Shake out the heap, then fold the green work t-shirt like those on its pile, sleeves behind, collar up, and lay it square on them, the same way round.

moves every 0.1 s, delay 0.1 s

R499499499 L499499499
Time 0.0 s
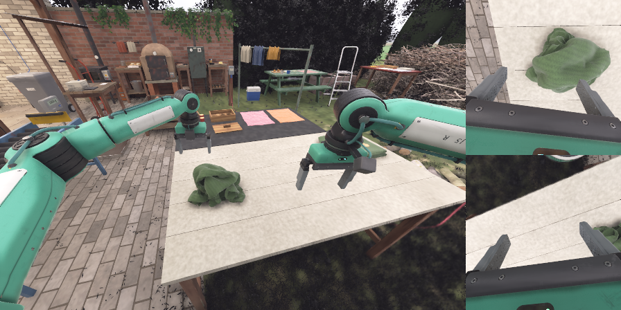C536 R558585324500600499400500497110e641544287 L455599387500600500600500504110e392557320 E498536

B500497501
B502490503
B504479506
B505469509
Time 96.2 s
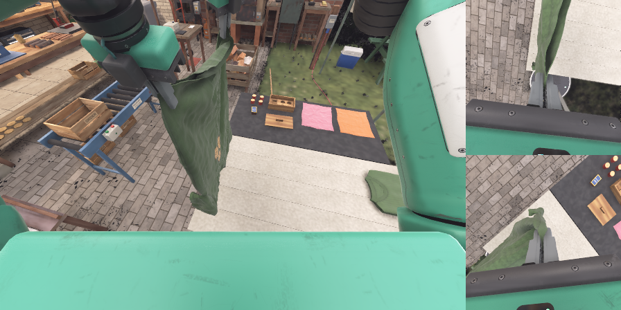C554 R490552412488595528570488571003e551508321 L465552315506597525597500475003e374524307 E500554

hold
hold
hold
hold
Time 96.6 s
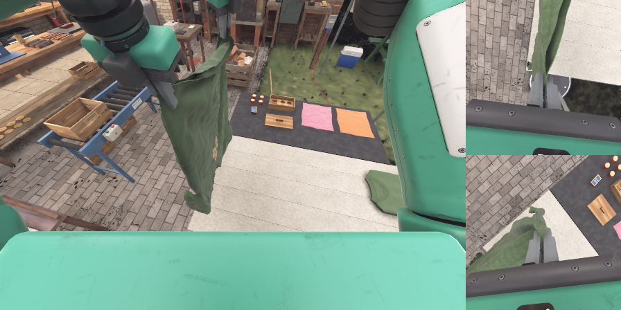C554 R490552412488595528570488571003e551508321 L465552315506597525597500475003e374524307 E500554

hold
hold
hold
hold
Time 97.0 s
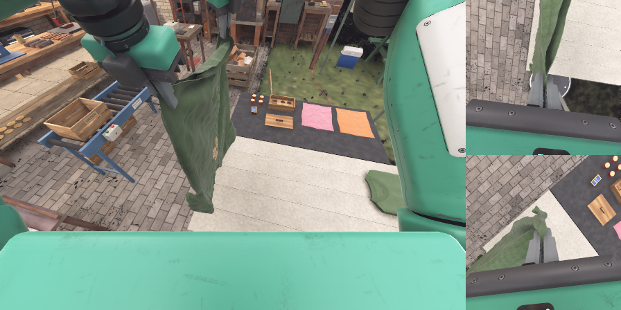C554 R490552412488595528570488571003e551508321 L465552315506597525597500475003e374524307 E500554

hold
hold
hold
hold
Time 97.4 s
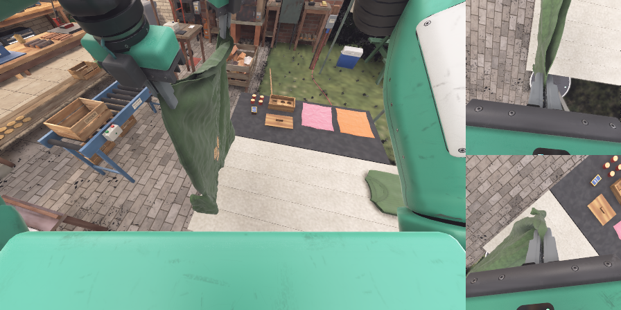C554 R490552412488595528570488571003e551508321 L465552315506597525597500475003e374524307 E500554

hold
hold
hold
hold
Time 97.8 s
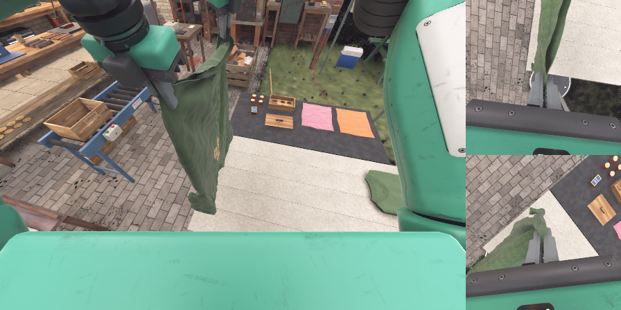C554 R490552412488595528570488571003e551508321 L465552315506597525597500475003e374524307 E500554

hold
hold
hold
hold
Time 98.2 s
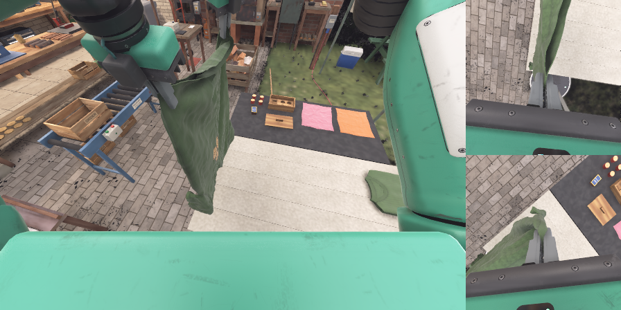C554 R490552412488595528570488571003e551508321 L465552315506597525597500475003e374524307 E500554

hold
hold
hold
hold
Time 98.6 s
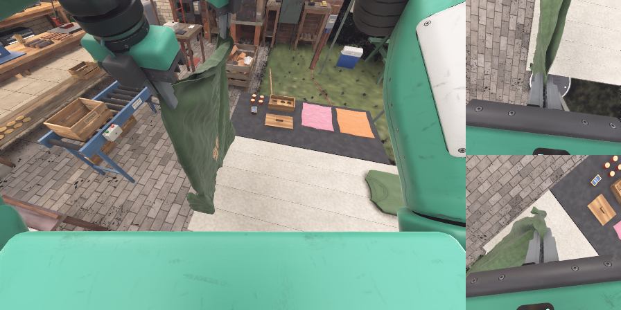C554 R490552412488595528570488571003e551508321 L465552315506597525597500475003e374524307 E500554

hold
hold
hold
hold
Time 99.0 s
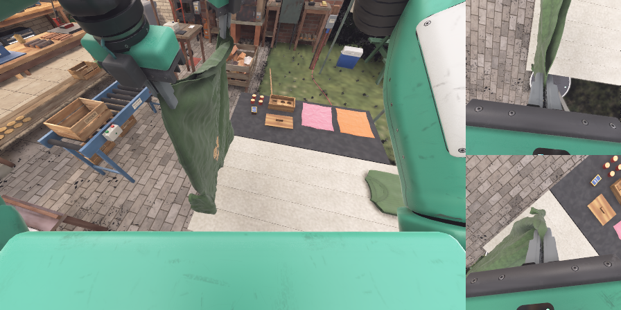C554 R490552412488595528570488571003e551508321 L465552315506597525597500475003e374524307 E500554

hold
hold
hold
hold
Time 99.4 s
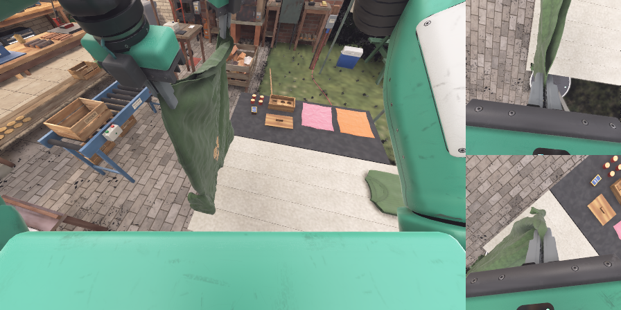C554 R490552412488595528570488571003e551508321 L465552315506597525597500475003e374524307 E500554

hold
hold
hold
hold
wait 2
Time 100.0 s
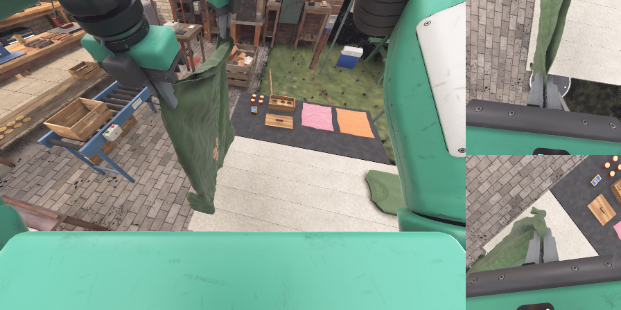C554 R490552412488595528570488571003e551508321 L465552315506597525597500475003e374524307 E500554

hold
hold
hold
hold
R503506498 L503505498
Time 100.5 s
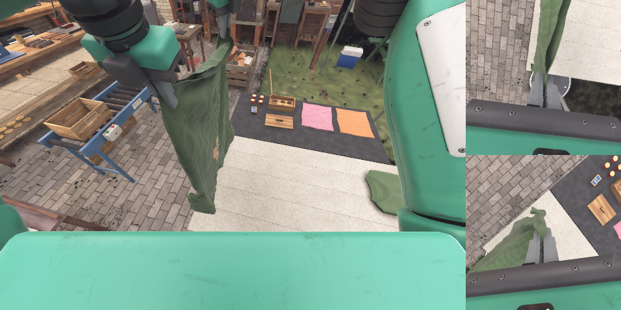C554 R490552412488595528570488571003e551508321 L465552315506597525597500475003e374524307 E500554

R504514498e500505503 L504514497
R505523498e500502501 L506523497
R506528498e499499500 L507528497
R507530498e500501501 L508530496
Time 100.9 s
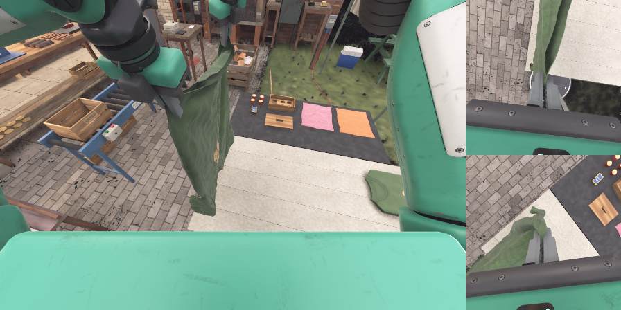C554 R491559412488595528570488571003e552508321 L466559315506597525597501475003e374527308 E500554

R509530497e502503502 L510530496
R514527495500500500500e505502502 L514528495
R519524494499501500500e508501502 L519525494499500500500
R523522494498501500500e510501502 L523523493
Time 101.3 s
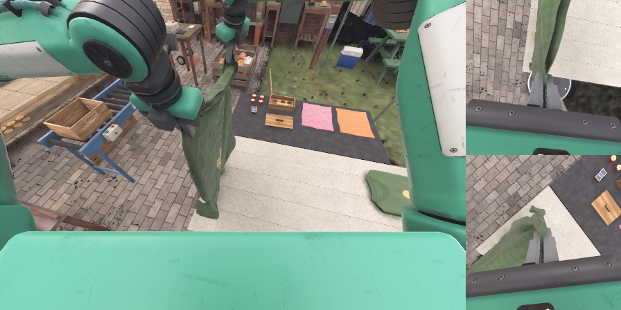C554 R495573411488595528570488570003e554506320 L471573314506597525597500475003e377532312 E500554

R525521493498501500500e511501501 L525522492499500500500
R526521492e513502502 L526521492
R526520492499501500500e514503502 L526520492499499500500
R525520492498501500500e514505503 L526520491
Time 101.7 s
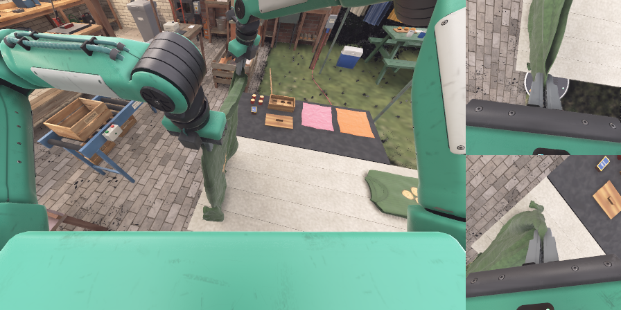C554 R505583409489596526571490570003e560505319 L481583311506597523597501475003e387535320 E500554

R525521492498501499500e513506503 L525521492499500500500
R524522493498502499500e512507503 L524522493
R523522494e512508504 L523523493499500500500
R522523493499501500500e512509504 L522523492498500500500
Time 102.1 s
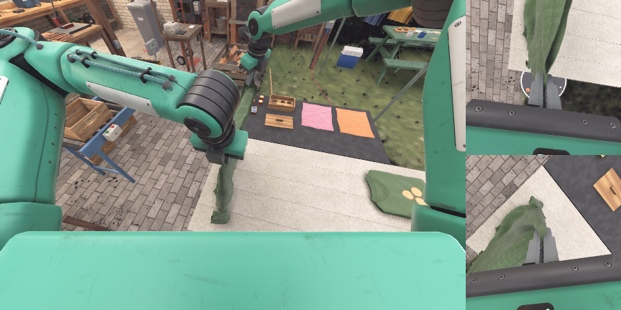C554 R515593406490597523573492568003e566505319 L491593309505597522597501475003e401538327 E500554

R521524493498501500500e512511505 L521524492
R521524493498501500500e511512506 L521524493
R521524493499501499500 L521524493499500500500
R520524493499501499500 L521524493
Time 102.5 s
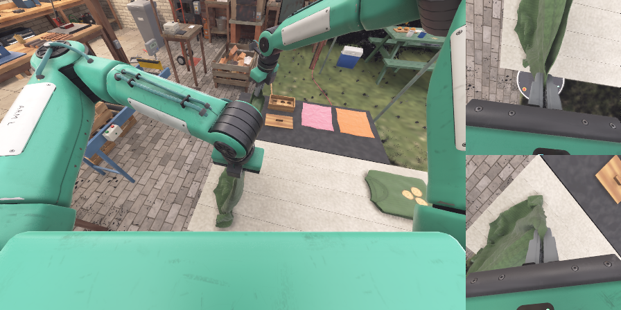C554 R525604404490597521574493567003e572508320 L501604306504598520597501475003e413544331 E500554

R521523494498502500500 L520524493499499500500
R521524494 L520524493
R521524494498501500500 L520524493499500500500
R520524494e517521506 L520525492
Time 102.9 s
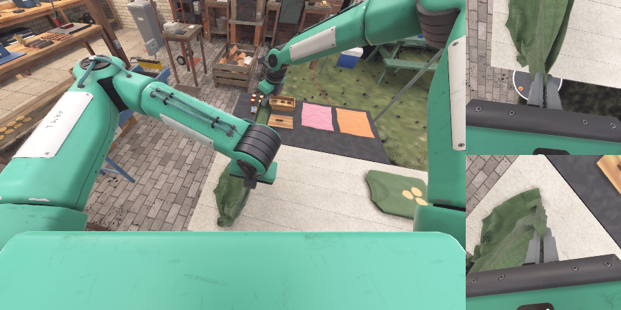C554 R534616402491598518575495566003e578512321 L510615304504598519597501476003e425552334 E500554

R520524494498501500500 L521525493499500499500
R520524494 L521524493498500500500
R520523494499501500500 L520524493
R519524493498501500500e514521504 L519524493
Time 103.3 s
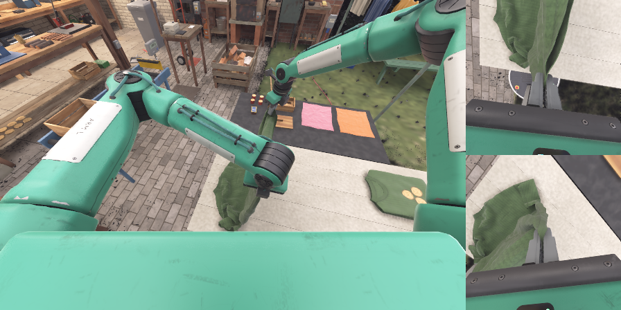C554 R543627400491598516576497565003e585519323 L519626302503599516597501475003e435560334 E500554

R519524493498502499500e514522504 L519524493499499499500
R520524494 L520524493
R519523494499501500500 L519524493499500500500
R517521493499501500500 L517521493499500500500
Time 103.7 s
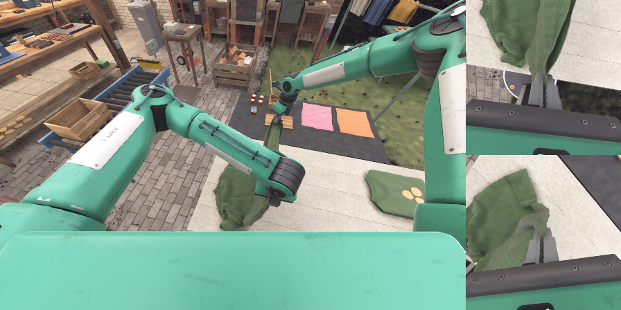C554 R552638397492599513578498563003e591527324 L528638299503599515597500476003e445568333 E500554

R514518494499501499500 L514518494499500500500
R510513495 L511513496
R507508496500501500500 L507509497
R503503498500501500500
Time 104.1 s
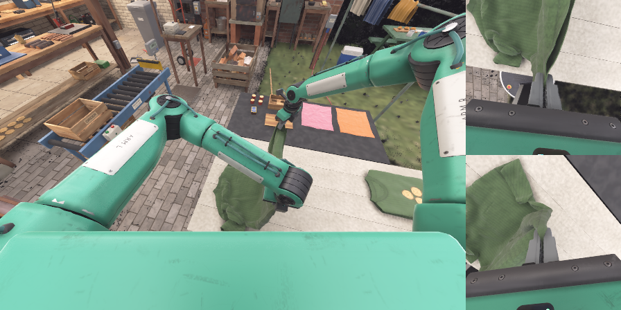C554 R558646396493599512578498562003e594532324 L534646298503599514597500476003e452574331 E500554

R500501498
L499499498
hold
hold
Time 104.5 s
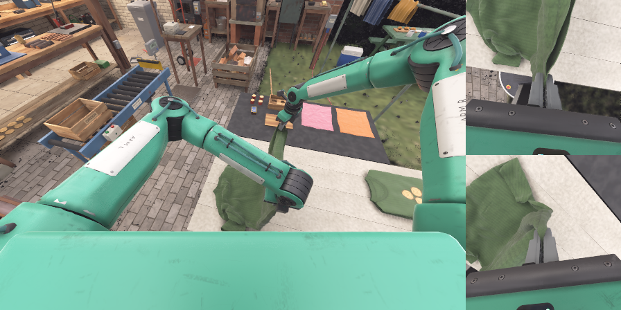C554 R559647395493599512579498562003e595533324 L535647297503599514597500476003e453575331 E500554

hold
R498498499 L498499499
R496498500 L497499500
L496499500
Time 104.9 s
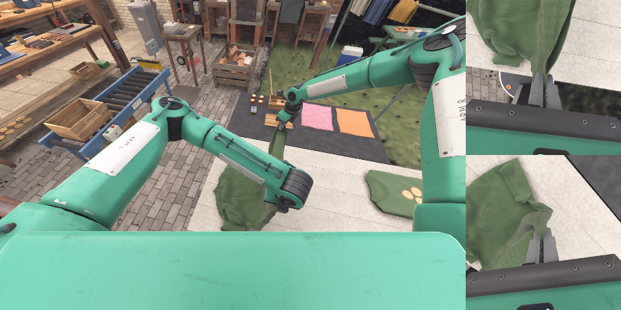C554 R559647396493599512579498562003e595533324 L535647298503599514597500476003e453575331 E500554

Le498497501
hold
R499498498
hold
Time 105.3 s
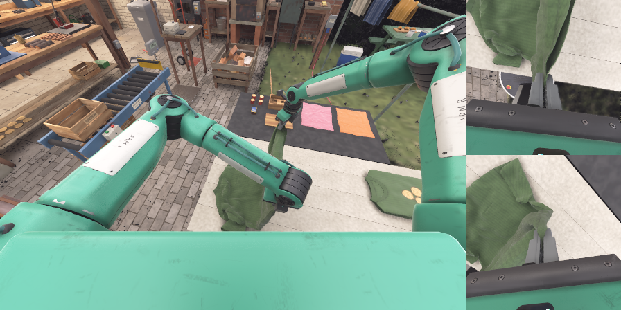C554 R559646396493599512579498562003e595533324 L534646298503599514597500476003e453574331 E500554

L499499498
hold
hold
hold
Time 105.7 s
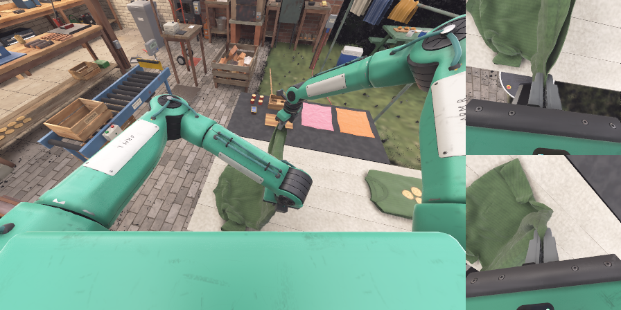C554 R558646396493599512579498562003e595533324 L534646298503599514597500476003e453574331 E500554

hold
hold
hold
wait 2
B499496500
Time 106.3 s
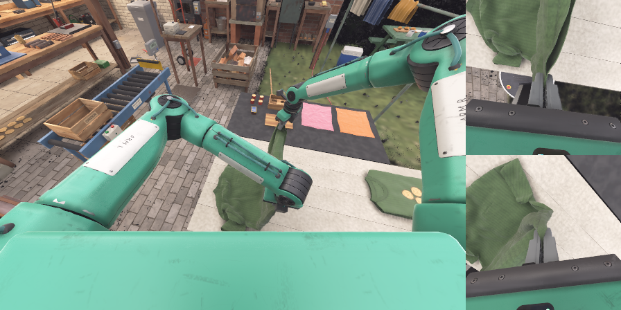C554 R558646396493599512579498562003e595533324 L534646298503599514597500476003e453574331 E500554

B497486500
B494473501
B491462501
B489453500
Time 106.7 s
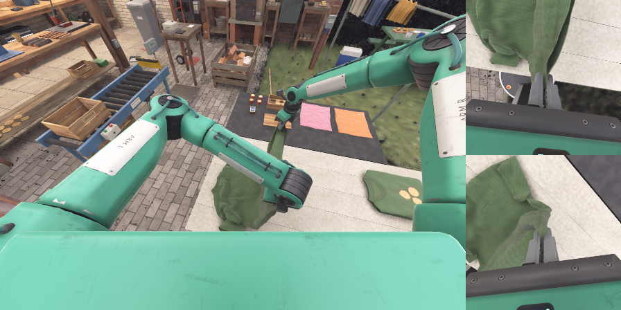C554 R560646395493599512579498562003e598532323 L535646297504599514597499476003e456574331 E500554

B487447499
B487443500
B487444501
B488449500
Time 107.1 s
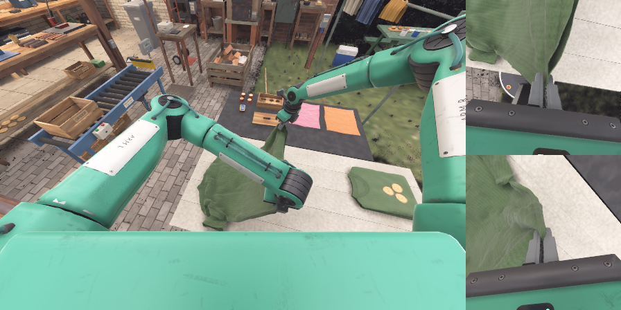C554 R558646396492599512579499562003e594532324 L534646298503599514597500476003e453574331 E500554

B489456500
B492464500
B494475500
B497488500
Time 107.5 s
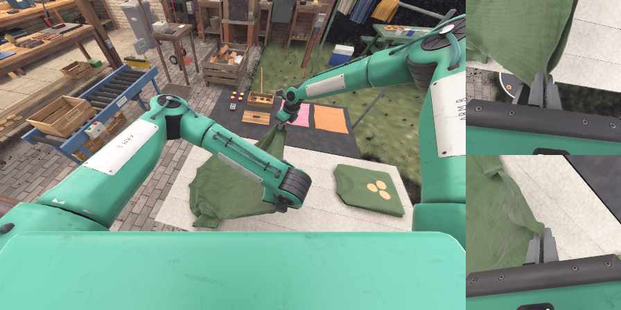C554 R557646396492599512579499562003e593533325 L533646298503599514597501476003e451574332 E500554

hold
hold
hold
hold
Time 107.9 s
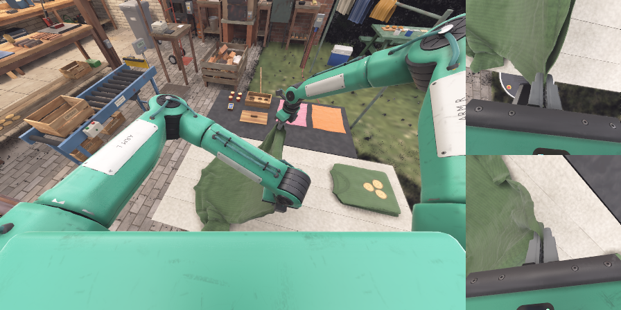C554 R558646396493599512579498562003e594533324 L533646298503599514597500476003e452574332 E500554

hold
hold
hold
hold
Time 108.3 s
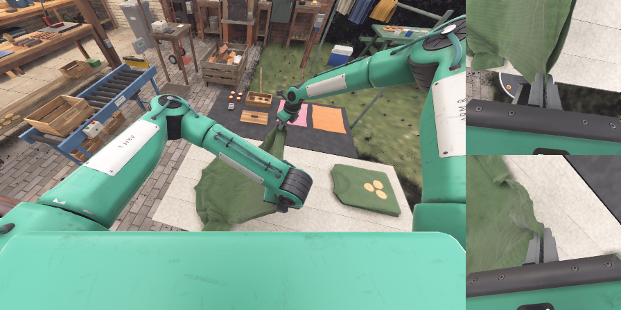C554 R559646396493599512579499562003e594533324 L534646298503599514597500476003e453574331 E500554

hold
hold
hold
hold
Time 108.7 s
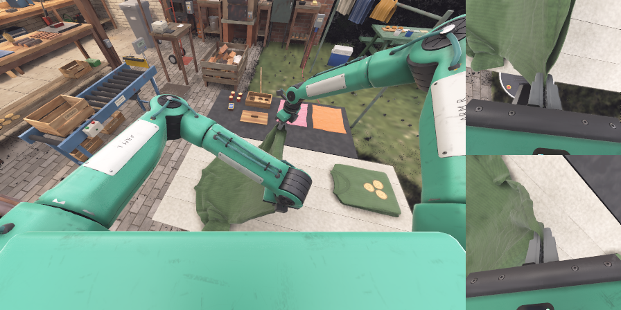C554 R558646396493599512579498562003e595533324 L534646298503599514597500476003e453574331 E500554

hold
hold
hold
hold
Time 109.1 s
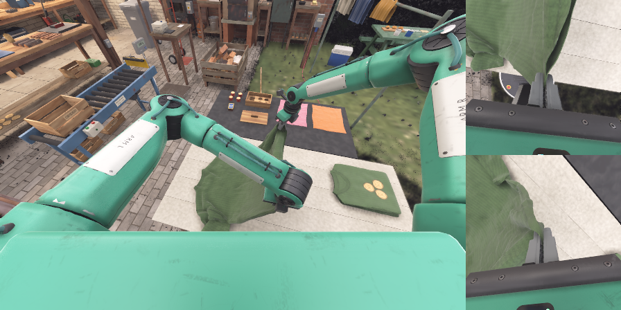C554 R558646396493599512579498562003e594533324 L534646298503599514597500476003e453574331 E500554

hold
hold
R498498499 L499499499
R495498499 L496499499 B500498498
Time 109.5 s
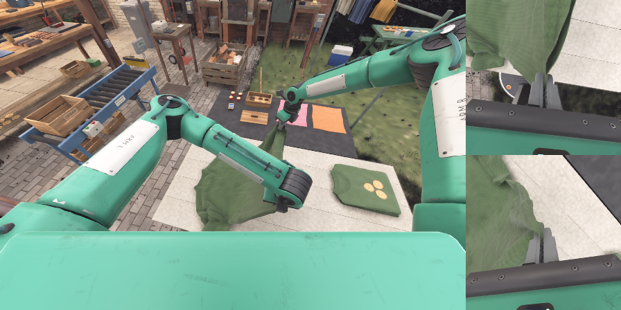C554 R558646396493599512579498562003e595533324 L534646298503599514597500476003e453574331 E500554

R489499501500499500500 L492499500500499500500 B500496495
R485499502500498500500 L490499501500498500500 B499494493
R481499503500498500500 L487500502500498500500 B499493491
R476498503501498500500 L484500502500498500500 B499491489
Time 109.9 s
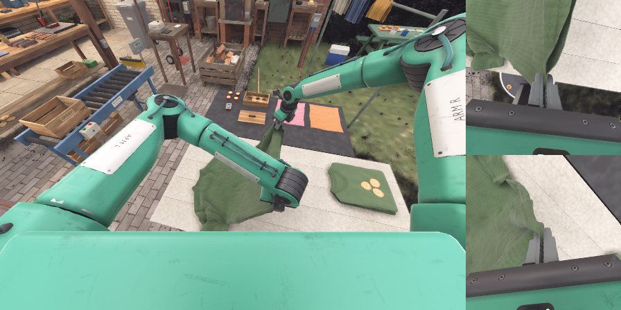C554 R554646397493599511578499563003e592533325 L531646298503599514597500477003e450574332 E500554

R471498504501498500500 L481499503500497500500 B499490487
R468498505500497500500e476508509 L478499503500496500500 B499488485
R465499504500496500500e474509509 L476499503500496500500 B499487484
R463499504500496500500e473512510 L475499503500497500500 B499486483
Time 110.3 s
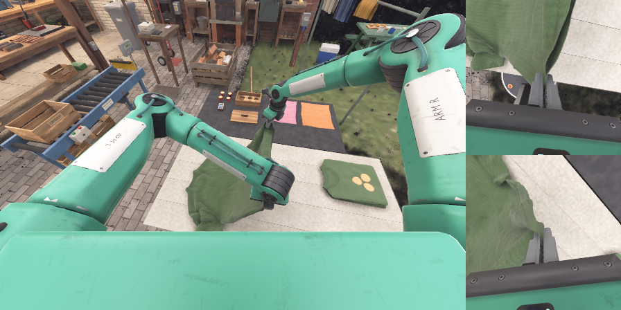C554 R541646399492599511575498566003e583535329 L523646300503599514598500482003e441574333 E500554

R461499504500497500500e472511508 L474500503500497501500 B499485481
R459498504501497500500e471514509 L473500503500496501500 B499484480
R458499503501496501500e470513507 L472499502500495500500 B498484480
R458499503500496501500 L472499502500496500500 B498484480
